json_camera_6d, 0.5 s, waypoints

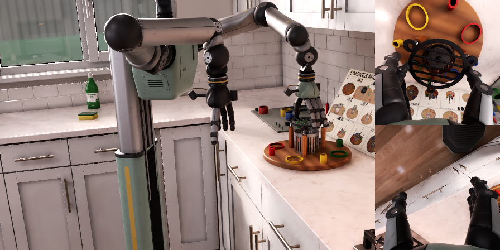R 101 22 1381, 6 96 26, 30 -26 92, 126, tips 0 -75 145, 23 74 147, 0 74 147, -23 74 147. L 437 -18 1643, 7 97 25, -35 -21 91, 113, tips 0 67 145, 23 -79 144, 0 -64 148, -23 -84 143. Base. Camera 573, -7 -96 -26
{"right": {"position": [0.101, 0.022, 1.381], "rotation": [-0.952, -0.017, 0.304, 0.298, -0.263, 0.918], "gripper": 0.126, "thumb": [0.000, -0.075, 0.145], "index": [0.023, 0.074, 0.147], "middle": [0.000, 0.074, 0.147], "ring": [-0.023, 0.074, 0.147]}, "left": {"position": [0.437, -0.018, 1.643], "rotation": [-0.933, 0.150, -0.326, -0.352, -0.213, 0.911], "gripper": 0.113, "thumb": [0.000, 0.067, 0.145], "index": [0.023, -0.079, 0.144], "middle": [0.000, -0.064, 0.148], "ring": [-0.023, -0.084, 0.143]}, "base": [0.000, 0.000, 0.000]}

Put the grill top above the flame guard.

{"right": {"position": [0.101, 0.022, 1.381], "rotation": [-0.953, -0.017, 0.304, 0.298, -0.263, 0.918], "gripper": 0.126, "thumb": [0.000, -0.075, 0.145], "index": [0.023, 0.074, 0.147], "middle": [0.000, 0.074, 0.147], "ring": [-0.023, 0.074, 0.147]}, "left": {"position": [0.437, -0.016, 1.644], "rotation": [-0.934, 0.149, -0.326, -0.352, -0.215, 0.911], "gripper": 0.098, "thumb": [0.000, 0.053, 0.148], "index": [0.023, -0.079, 0.144], "middle": [0.000, -0.044, 0.151], "ring": [-0.023, -0.089, 0.140]}, "base": [0.000, 0.000, 0.000]}
